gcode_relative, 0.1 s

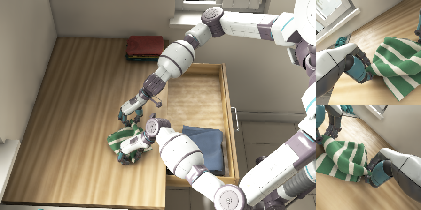R 791 -171 141, 2 0 -100, 97 24 2, 10, tips 22 44 151, 30 73 153, 6 77 154. L 783 44 141, 1 0 -100, -98 -22 -1, 25, tips 21 -35 153, 30 -80 155, 6 -80 154. Base. Camera 682 1061 1618, -1 -67 -74, -100 1 1

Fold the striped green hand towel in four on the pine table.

T1 G91 G1 X-0.6 Y0.5 Z2.6 A0.0 B0.0 C0.0 S3.5
T1 M100 (thumb) -0.3 -2.2 1.4
T1 M100 (middle) 0.0 -0.9 0.0
T2 G91 G1 X-0.7 Y-0.3 Z2.3 A0.0 B0.0 C0.0 S24.5
